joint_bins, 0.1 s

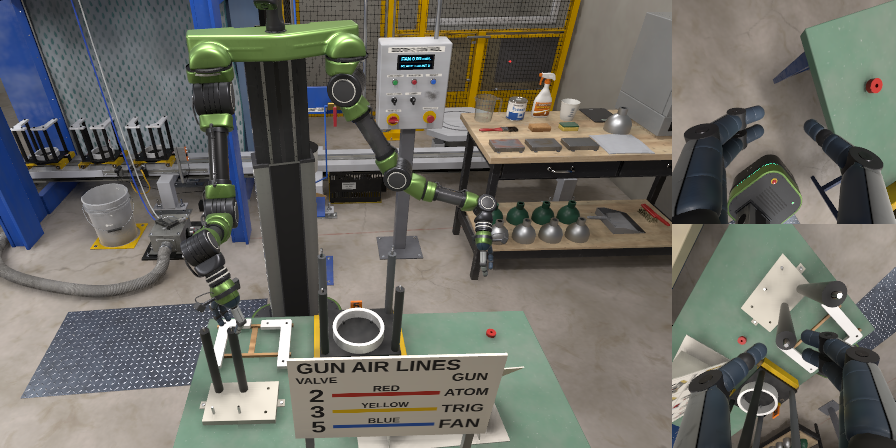R joints 8 29 86 27 -84 140, 676 -252 305, 0 0 -100, -81 -59 0, 38, tips 0 -28 146, 12 27 147, -12 27 147. L joints 65 25 54 54 -83 62, 424 673 106, 32 9 -94, 77 -61 20, 43, tips 0 31 145, 12 -30 146, -12 -30 146. Torso joints 748. Base. Camera 1596 -158 1221, -81 18 -56, 23 97 -2

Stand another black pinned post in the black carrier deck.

128 126 124 128 133 125 76 128 128 128 128 128 128 128 128 128 128 128 128 128 128 128 88 128 128 128 128 128 128 128 128 128 128 128 128 128
